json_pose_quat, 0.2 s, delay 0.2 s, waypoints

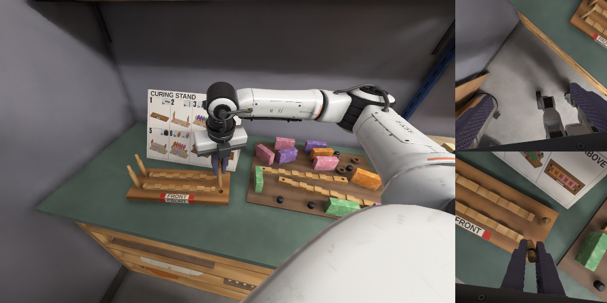R 468 -255 132, 19 -7 -98, -34 -94 0, 14. L 480 216 404, 0 0 -100, 0 -100 0, 128. Base. Head -36 40. Camera 139 -50 533, 62 -45 -64, -59 -81 0
{"right": {"position": [0.468, -0.255, 0.132], "rotation": [0.019, 0.980, -0.171, 0.102], "gripper": 0.014}, "left": {"position": [0.480, 0.216, 0.404], "rotation": [0.000, 1.000, 0.000, 0.000], "gripper": 0.128}, "base": [0.000, 0.000, 0.000], "head": [-0.627, 0.697]}

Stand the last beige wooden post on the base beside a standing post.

{"right": {"position": [0.468, -0.254, 0.120], "rotation": [0.017, 0.980, -0.171, 0.103], "gripper": 0.000}, "left": {"position": [0.480, 0.216, 0.405]}, "head": [-0.622, 0.694]}
